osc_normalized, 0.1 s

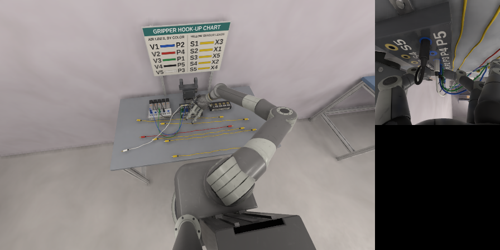R 657 22 917, 16 67 -73, -96 27 4, 26, tips 0 -25 158, 30 121 160, 0 23 160, -30 122 160. Base. Camera 7 146 1763, 51 -8 -86, -15 -99 0

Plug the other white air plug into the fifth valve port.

[-0.001, -0.002, 0.000, 0.000, 0.000, 0.000, 0.68, 0.000, 0.000, 0.000, 0.000, 0.000, 0.000, 0.000, 0.000, 0.000, 0.000, 0.000, 0.000, 0.000, 0.000, 0.000]
